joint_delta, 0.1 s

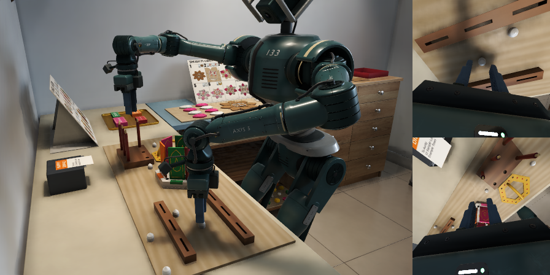R joints 102 26 -95 75 -79 93 -93, 544 -138 1011, 0 0 -100, -63 -78 0, 25. L joints 87 53 -104 95 87 -74 12, 475 284 833, -1 0 -100, -51 -86 0, 38. Torso joints 368. Base. Camera 754 944 1294, -39 -86 -34, -91 41 -1

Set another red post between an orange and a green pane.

R475519490465481482455500
